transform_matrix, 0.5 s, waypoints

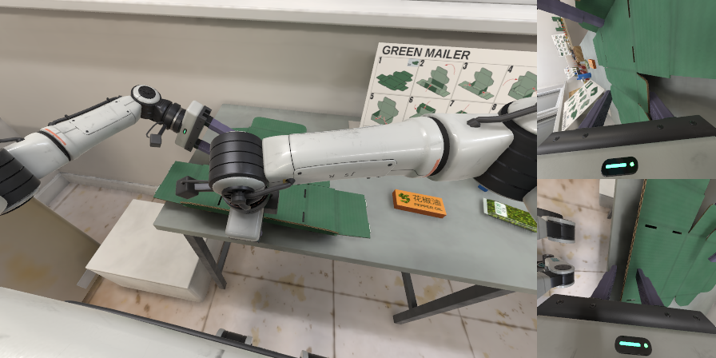R 376 89 40, 29 1 -96, 96 5 29, 46. L 561 183 48, 5 -85 -53, -4 53 -85, 70. Base. Head 12 50. Camera 145 16 464, 63 13 -77, 21 -98 0
right matrix: -0.055 0.957 0.285 0.376 0.998 0.053 0.015 0.089 -0.001 0.286 -0.958 0.040; gripper: 0.046
left matrix: -0.998 -0.038 0.053 0.561 -0.064 0.528 -0.847 0.183 0.004 -0.848 -0.530 0.048; gripper: 0.070
base: 0.000 0.000 0.000
head: 0.211 0.871

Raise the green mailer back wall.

right matrix: -0.056 0.997 -0.049 0.385 0.998 0.056 -0.002 0.089 0.001 -0.049 -0.999 0.014
left matrix: -0.998 -0.038 0.052 0.561 -0.065 0.529 -0.846 0.184 0.005 -0.848 -0.531 0.048
